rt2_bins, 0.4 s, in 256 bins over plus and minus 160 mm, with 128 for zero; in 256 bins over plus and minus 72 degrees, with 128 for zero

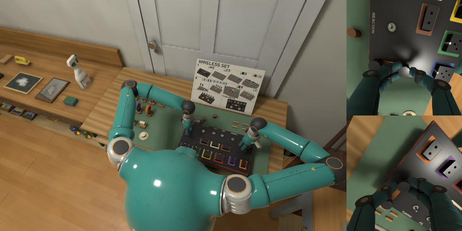R 377 -273 102, 0 0 -100, -69 73 0, 21, tips 0 -23 145, 12 15 147, -12 15 147. L 375 61 102, 1 1 -100, -99 -15 -1, 14, tips 0 18 145, 12 -12 146, -12 -14 146. Base. Camera -171 -143 1118, 50 27 -82, 36 -93 -8

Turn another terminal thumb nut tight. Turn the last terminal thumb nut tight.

0 129 128 128 128 128 127 255 128 154 116 128 110 118 128 109 118 128 128 128 128 128 127 255 128 128 128 128 128 128 128 128 128 128 128 128
